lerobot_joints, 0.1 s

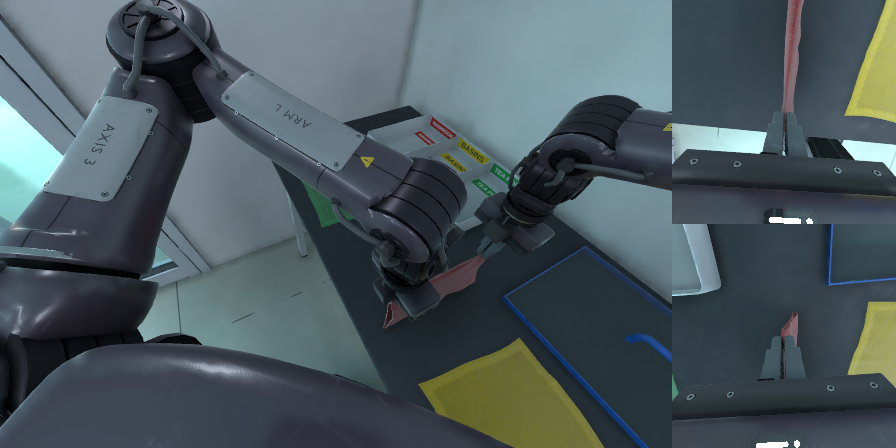R joints 119 38 -122 102 -72 19 17, 488 -192 954, 0 0 -100, -71 -71 0, 3. L joints 110 13 -100 124 -71 4 156, 330 -36 955, 13 -12 -98, -71 -71 0, 3. Torso joints 703. Base. Camera 125 20 1407, 58 19 -79, 31 -95 0
{"right_j1.pos": 118.5, "right_j2.pos": 37.6, "right_j3.pos": -122.0, "right_j4.pos": 102.5, "right_j5.pos": -71.7, "right_j6.pos": 18.8, "right_j7.pos": 16.6, "right_grip.pos": 3, "left_j1.pos": 110.0, "left_j2.pos": 13.0, "left_j3.pos": -99.8, "left_j4.pos": 123.7, "left_j5.pos": -70.8, "left_j6.pos": 3.7, "left_j7.pos": 156.3, "left_grip.pos": 2, "t1.pos": 703.3, "forward.pos": 0.0, "left.pos": 0.0, "turn_left.pos": 0.0}

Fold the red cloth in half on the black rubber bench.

{"right_j1.pos": 115.1, "right_j2.pos": 32.2, "right_j3.pos": -121.6, "right_j4.pos": 96.6, "right_j5.pos": -70.2, "right_j6.pos": 18.9, "right_j7.pos": 16.7, "right_grip.pos": 0, "left_j1.pos": 108.4, "left_j2.pos": 17.4, "left_j3.pos": -102.9, "left_j4.pos": 122.9, "left_j5.pos": -69.3, "left_j6.pos": 1.9, "left_j7.pos": 150.5, "left_grip.pos": 0, "t1.pos": 703.2, "forward.pos": 0.1, "left.pos": 0.1, "turn_left.pos": 0.0}
